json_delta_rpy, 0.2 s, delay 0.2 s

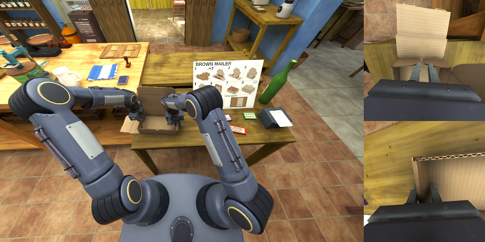R 501 43 23, 0 -20 -98, 2 98 -20, 28. L 510 291 62, 13 0 -99, 99 -2 13, 19. Base. Head 2 54. Camera 44 3 705, 58 2 -81, 4 -100 0

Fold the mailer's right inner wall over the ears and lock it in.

{"right": {"position": {"x": -0.7, "y": -2.2, "z": 0.2}, "rotation": {"roll": 0.3, "pitch": 0.0, "yaw": 0.0}, "grip": 0.00}, "left": {"position": {"x": -0.1, "y": -0.5, "z": 0.2}, "grip": 0.19}}
